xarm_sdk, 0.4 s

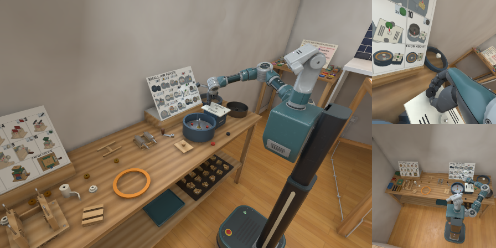R 640 -168 149, 2 -1 -100, 57 -82 2, 15, tips 9 32 123, 25 63 125, 7 61 124, -10 41 57, -21 41 52. Base. Camera -131 884 815, 57 -61 -55, -71 -71 5
arm.set_servo_cartesian([640.4, -168.2, 149.1, 178.8, -0.6, 34.9])
arm.set_gripper_position(133)
arm.move_thumb(8.8, 31.8, 123.2)
arm.move_index(24.5, 63.0, 124.9)
arm.move_middle(6.9, 60.7, 124.3)
arm.move_ring(-9.6, 41.0, 57.1)
arm.move_little(-21.5, 40.8, 51.7)
base.move(0.0, 0.0, 0.0)

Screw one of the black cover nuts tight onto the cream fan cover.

arm.set_servo_cartesian([641.2, -166.5, 149.1, 179.1, -1.2, 19.4])
arm.set_gripper_position(4)
arm.move_thumb(24.4, 57.2, 113.3)
arm.move_index(21.7, 49.8, 120.3)
arm.move_middle(5.8, 49.8, 120.1)
arm.move_ring(-10.4, 42.8, 55.9)
arm.move_little(-21.0, 40.7, 51.9)
